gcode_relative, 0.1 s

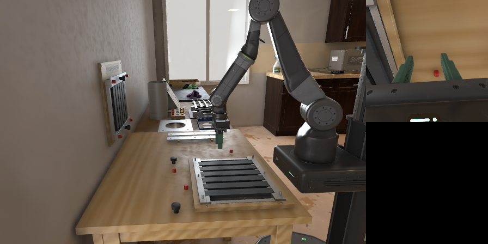R 408 -169 54, 0 1 -100, 0 -100 -1, 50. Base. Camera 591 824 464, -2 -96 -29, -100 3 -3

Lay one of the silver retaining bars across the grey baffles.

G91 G1 X14.2 Y-24.1 Z-1.5
